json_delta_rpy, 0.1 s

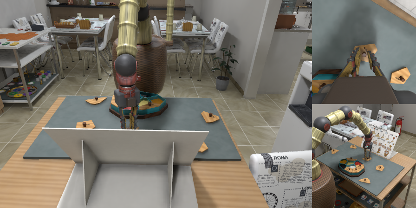R 719 43 45, -1 0 -100, 53 -85 0, 24. Base. Camera 1496 195 599, -87 -4 -48, -7 100 3

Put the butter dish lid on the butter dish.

{"arm": {"position": {"x": -0.7, "y": 0.5, "z": -0.5}, "grip": 0.00}}
